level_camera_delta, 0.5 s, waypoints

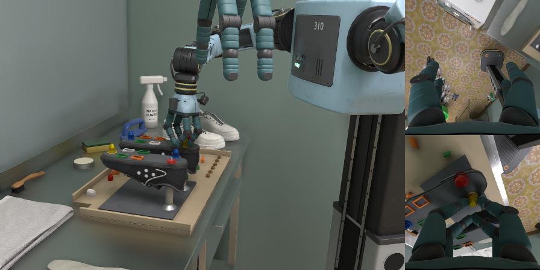R -48 340 1082, -6 100 -6, 74 0 -67, 12, tips 17 -13 130, 19 15 131, -19 6 128, -19 -6 128. L 33 52 485, 0 100 0, -23 0 97, 112, tips 19 66 131, 19 -66 131, -19 -66 131, -19 66 131. Base. Camera 1413, 1 28 96, 100 -3 0

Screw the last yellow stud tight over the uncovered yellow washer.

R499494500500501500507t500498500i500504500m500504500r500496500 L500500500 B500500500
